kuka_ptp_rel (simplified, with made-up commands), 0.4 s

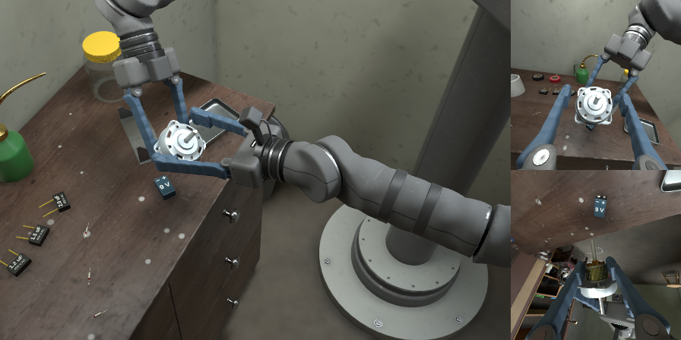R joints 67 14 -55 49 119 -92 118, 689 -19 152, 0 65 -76, -92 -30 -25, 42. L joints 52 36 -68 94 55 -15 11, 675 0 191, 62 -74 -24, -77 -64 -3, 99. Camera 826 583 884, -27 -55 -79, -91 41 2

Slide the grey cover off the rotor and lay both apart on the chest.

R: GRIP(32.8)
L: PTP_REL {A1 0.04, A2 0.01, A3 -0.11, A4 -0.09, A5 0.10, A6 0.27, A7 -0.11}
L: GRIP(31.9)
